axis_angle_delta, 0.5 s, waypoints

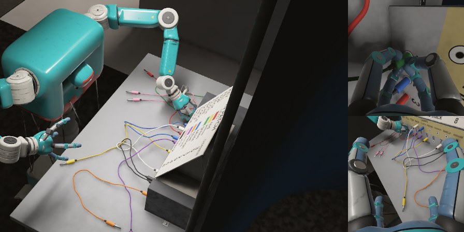R 293 -348 303, 41 83 -38, 24 -51 -83, 126, tips 0 -73 123, 73 0 123, 0 73 123, -73 0 123. L 592 220 56, 77 2 -64, 44 72 54, 7, tips 0 6 118, 17 0 123, 0 -14 121, -4 0 116. Base. Camera 897 -1080 1513, -20 64 -74, 90 42 13

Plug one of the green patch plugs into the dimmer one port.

right position: 0.3 0.0 -0.1; rotation: -0.10 0.99 0.01 0.2; thumb: 0.0 0.1 0.0; index: 0.0 0.0 0.0; middle: 0.0 0.0 0.0; ring: 0.0 0.0 0.0
left position: -0.5 0.1 0.4; rotation: 0.17 -0.90 0.39 0.8; gripper: 2.6; thumb: 0.0 1.7 0.5; index: 0.5 0.0 -0.1; middle: 0.0 -0.8 0.1; ring: -1.9 0.0 0.6
base: 0.0 0.0 0.0
